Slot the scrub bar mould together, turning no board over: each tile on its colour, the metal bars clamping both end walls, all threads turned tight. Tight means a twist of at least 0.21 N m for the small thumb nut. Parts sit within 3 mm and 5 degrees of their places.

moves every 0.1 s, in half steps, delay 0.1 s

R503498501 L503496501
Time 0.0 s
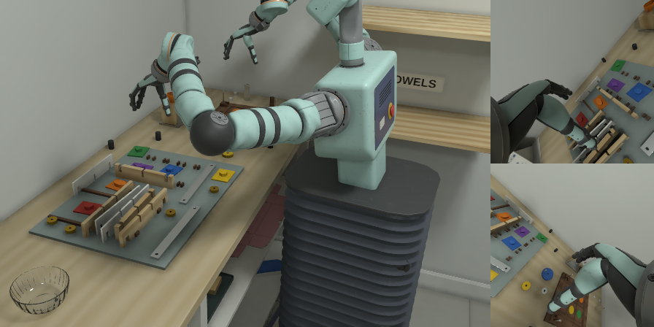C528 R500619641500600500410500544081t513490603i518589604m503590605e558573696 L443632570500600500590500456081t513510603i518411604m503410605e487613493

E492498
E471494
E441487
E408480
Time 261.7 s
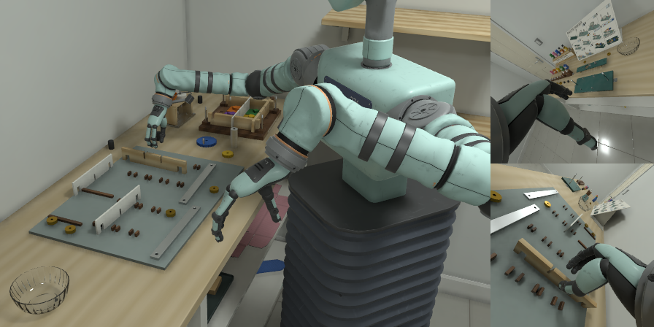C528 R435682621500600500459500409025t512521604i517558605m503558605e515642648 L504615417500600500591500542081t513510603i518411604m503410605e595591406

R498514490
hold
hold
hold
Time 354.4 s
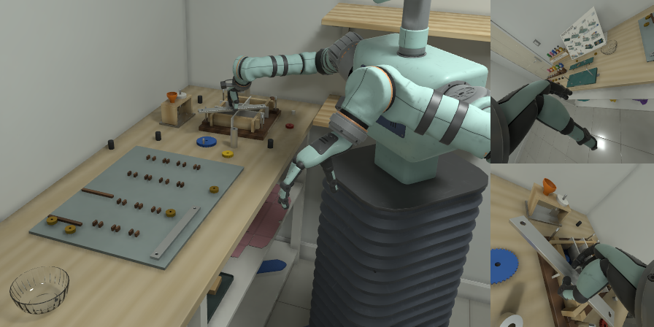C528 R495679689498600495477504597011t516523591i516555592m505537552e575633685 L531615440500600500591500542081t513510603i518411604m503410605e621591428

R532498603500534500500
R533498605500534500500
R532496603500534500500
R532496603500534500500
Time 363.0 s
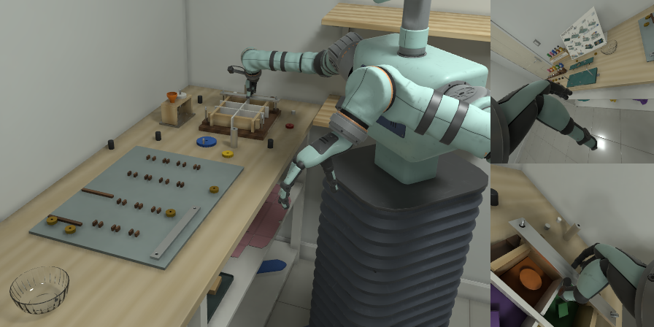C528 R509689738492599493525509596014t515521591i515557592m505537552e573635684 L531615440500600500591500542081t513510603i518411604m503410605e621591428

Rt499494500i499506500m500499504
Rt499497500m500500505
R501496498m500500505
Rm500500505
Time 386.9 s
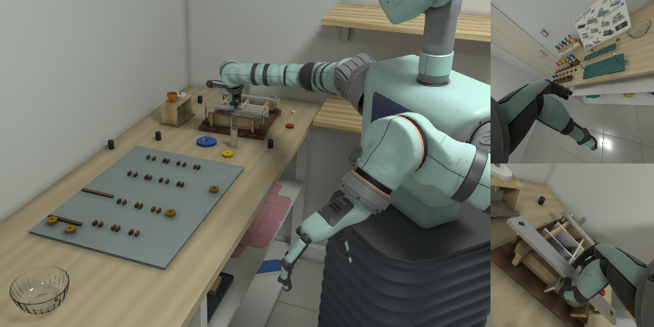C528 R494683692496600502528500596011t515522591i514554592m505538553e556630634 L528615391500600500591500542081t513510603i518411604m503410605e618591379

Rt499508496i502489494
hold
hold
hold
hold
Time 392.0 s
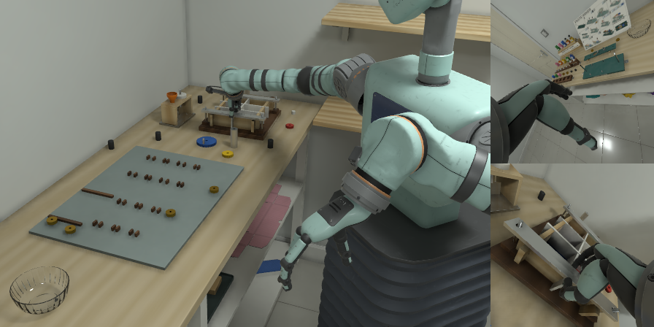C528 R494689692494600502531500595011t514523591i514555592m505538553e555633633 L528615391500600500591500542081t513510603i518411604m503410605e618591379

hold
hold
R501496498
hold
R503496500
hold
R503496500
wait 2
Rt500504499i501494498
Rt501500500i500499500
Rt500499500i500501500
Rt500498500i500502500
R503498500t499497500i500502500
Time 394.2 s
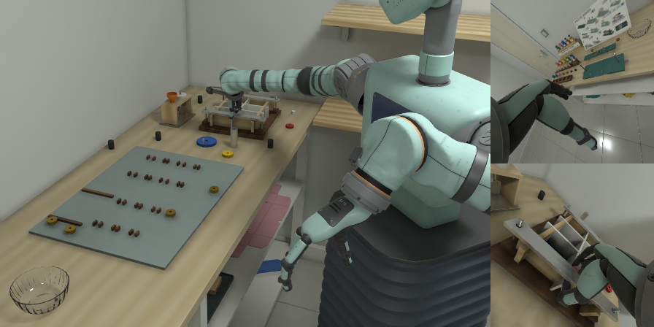C528 R494689692494600502531500595022t513516591i514565591m505536561e554633633 L528615391500600500591500542081t513510603i518411604m503410605e618591379

Rt501502499i500499499m500500501
R501494498t500506499i500494499m500500499
Rt501509498i501491498m500500497
Rt500499500i500500501m500500501
Rt500495501i500502501
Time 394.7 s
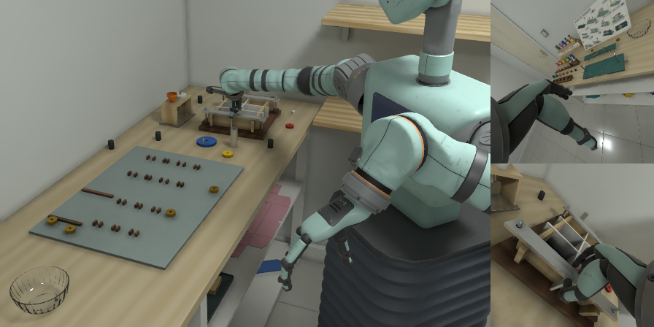C528 R494689692494600502531500595013t514522590i514559590m505536560e554633633 L528615391500600500591500542081t513510603i518411604m503410605e618591379

hold
R503488500
R503472500t500499500
R503460500
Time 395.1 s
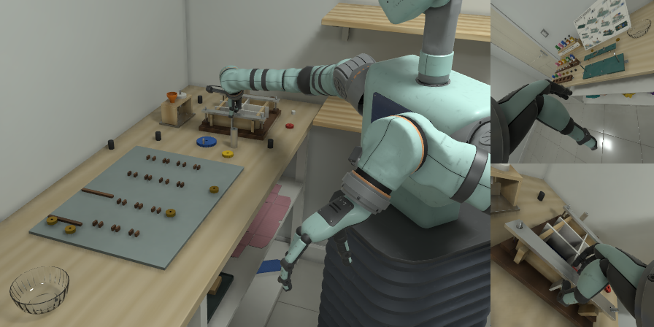C528 R494687692494600502531500595020t514516591i514562591m505536562e555632633 L528615391500600500591500542081t513510603i518411604m503410605e618591379

R503456500
R503464500
R503480500
hold
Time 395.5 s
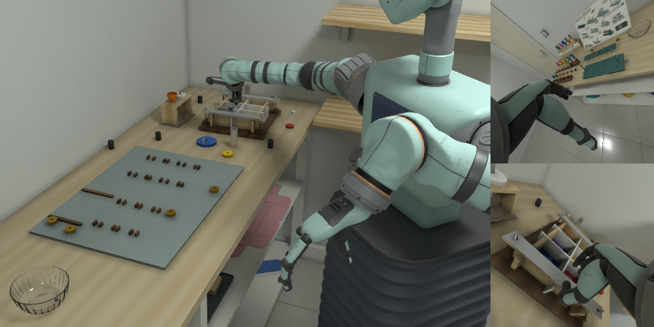C528 R494680692494600502531500595020t514516591i514562591m505537562e556629635 L528615391500600500591500542081t513510603i518411604m503410605e618591379

hold
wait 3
Rt500499503i500503505m500500504
Rt500492510i501512512m499502517
Rt501482513i501521512m499520535
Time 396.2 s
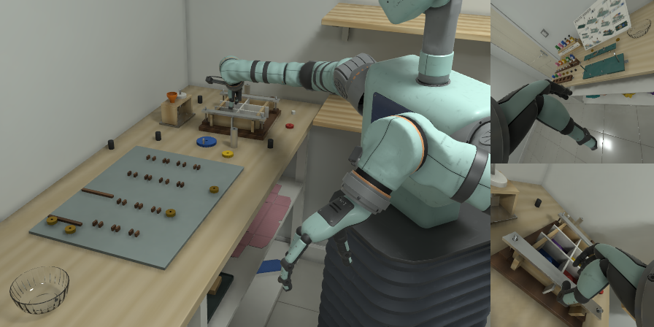C528 R494680692494600502531500595022t514516592i514564595m505536565e556629635 L528615391500600500591500542081t513510603i518411604m503410605e618591379

Rt501478510i503522507m500546537
Rt500482504i505512503m501545525
Rt499490500i504505500m501531508
Rt498495499i503502500m501516500
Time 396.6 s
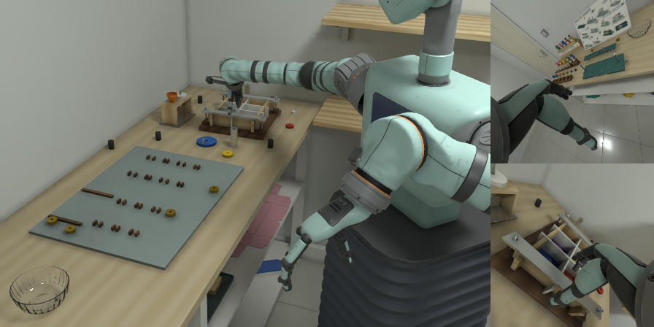C528 R494680692494600502531500595077t514493604i518587605m505578606e556629635 L528615391500600500591500542081t513510603i518411604m503410605e618591379

Rm500509499
hold
Rm500502500 B503498500
B513491500
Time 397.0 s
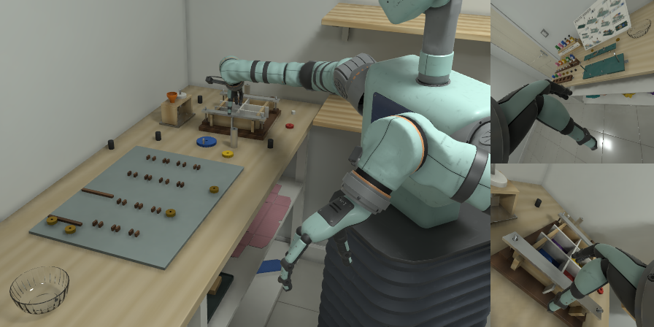C528 R494680692494600502531500595081t513490603i520588605m505589605e556629635 L528615391500600500591500542081t513510603i518411604m503410605e618591379

B526482500
B536475499
B541471499
B541470499
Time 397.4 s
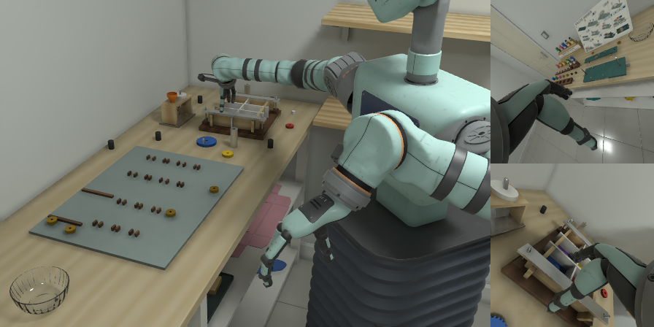C528 R480679695494600502531500595081t513490603i520588605m505590605e538629638 L514615393500600500591500542081t513510603i518411604m503410605e600591383

B536474499
B526482500
B513491500
hold
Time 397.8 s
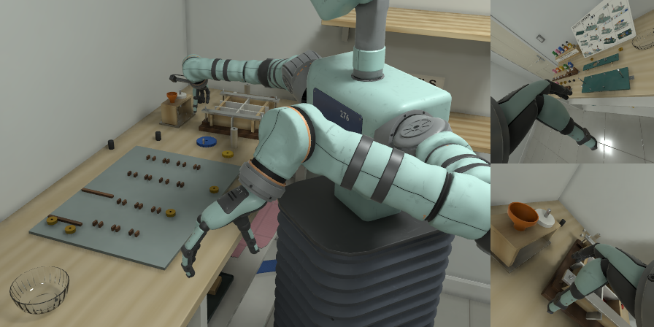C528 R461681699495600502531500595081t513490603i520588605m505590605e526629641 L494615398501600500591499542081t513510603i518411604m503410605e587590385

hold
hold
hold
hold
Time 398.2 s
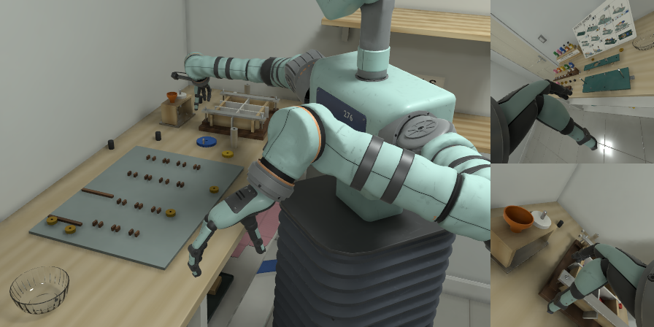C528 R464679698494600502532500595081t513490603i520588605m505590605e525629641 L498614397500600500591500542081t513510603i518411604m503410605e586591385

hold
hold
hold
hold
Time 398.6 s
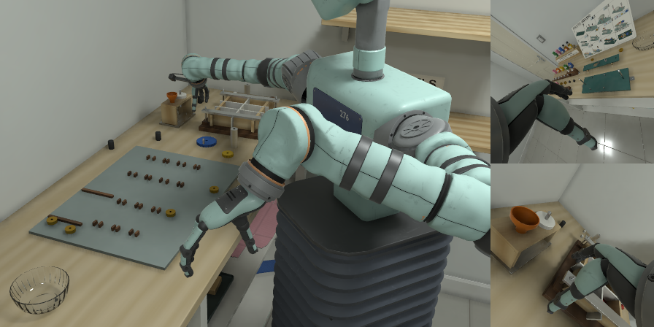C528 R462680699494600502532500595081t513490603i520588605m505590605e525629641 L495615397500600500591500542081t513510603i518411604m503410605e586591385

R501486493500498500500t500504501i500499500m500499500
R492478481500494500500t500511501i500493501m500493500
R483480458500486500500t500516501i500488500m500488500
R476486434500478500500t500513500m500488500
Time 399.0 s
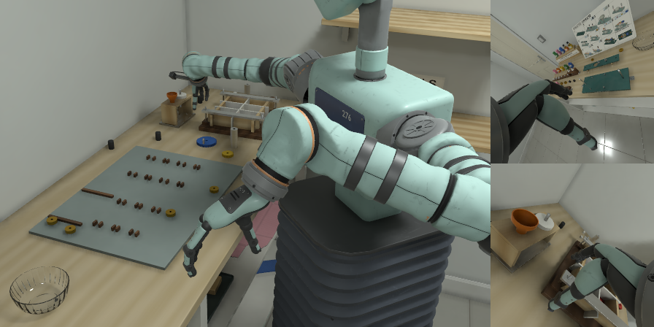C528 R461677695494600502528500596074t513497605i519582607m505586605e527629641 L496615397500600500591500542081t513510603i518411604m503410605e586591385

R468490418500474500500t500511500m500488500
R464494407501470498500t500505500i501494499m500488500
R461496402500468500500t500506500i501495500m500490500
R461498402498468499500i500495500m500495500
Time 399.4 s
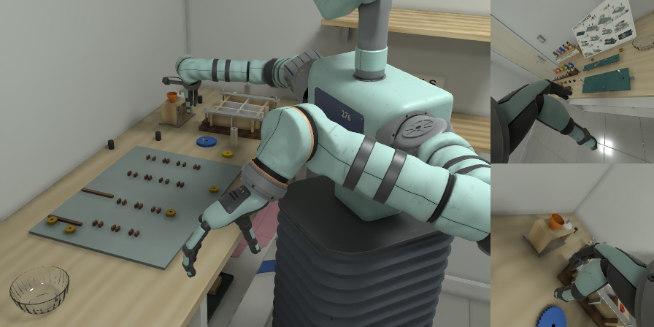C528 R454676677494600502507498600050t513509605i520572605m505570605e529631641 L496615397500600500591500542081t513510603i518411604m503410605e586591385

R461496402498468499500i500495500m500497500
R461496402498466499500t500502500i500498500
R460496403498466499500t500508499i500496500m500495499
R460496403500468500500t500501500i500499500m500499500
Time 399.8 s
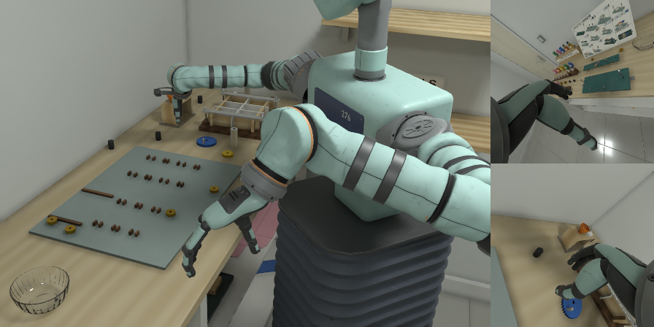C528 R445677655495600501483498598041t513513604i520568605m505566605e525632640 L496615397500600500591500542081t513510603i518411604m503410605e586591385

R461496402500468500500i500498500m500501500e466500491
R461496402498466499500
R461496402498466499500
R460496403498468499500
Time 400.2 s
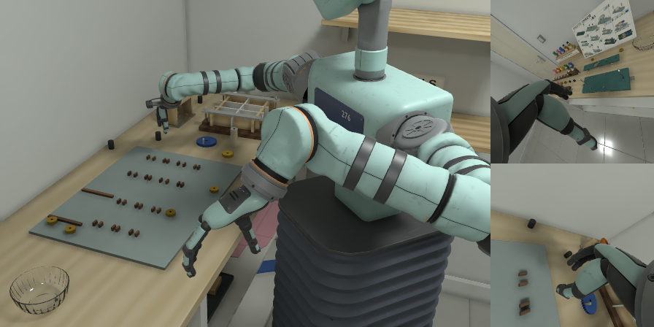C528 R436676634496600500459498591039t513514604i520566605m505566605e517633637 L496615397500600500591500542081t513510603i518411604m503410605e586591385

R461498405500468500500
R461496402500468500500
R461496402498468499500
R460496403498466499500
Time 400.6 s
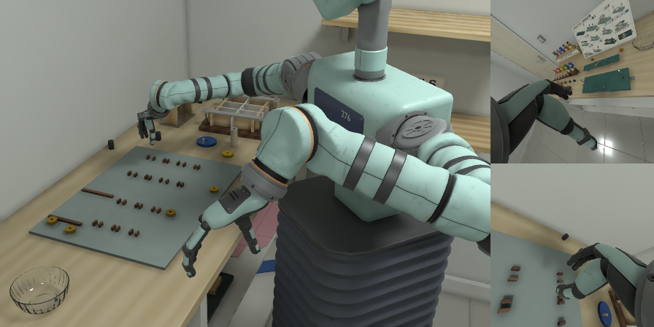C528 R426676612497600500438498579039t513514604i520565605m505566605e506636631 L496615397500600500591500542081t513510603i518411604m503410605e586591385

R461496405500466500500
R461496405499468502500
R461498402497468500500
R461498402498468499500
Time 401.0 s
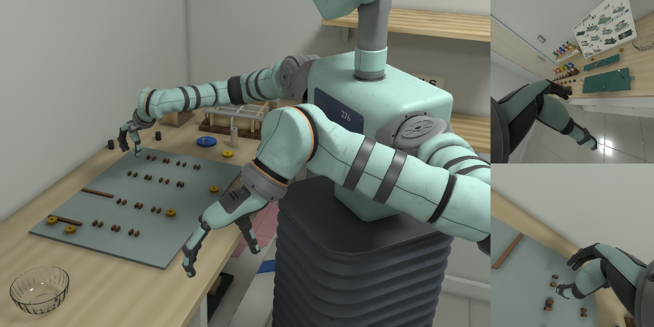C528 R419676594497600500423498563039t513514604i520565605m505566605e498639624 L496615397500600500591500542081t513510603i518411604m503410605e586591385

R461496405500468500500
R461496405500468500500
R460496403500466500500
R460496403500466500500
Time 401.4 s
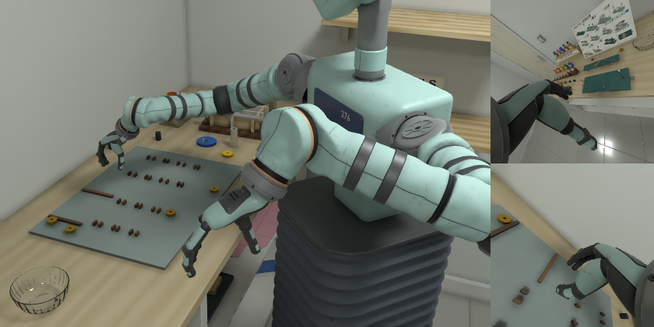C528 R408677570499600500408499540039t513514604i520565605m505566605e485643608 L496615397500600500591500542081t513510603i518411604m503410605e586591385

R461496405500468500500
R461496405499468502500
R463498403499468502500
R463504406500468500500
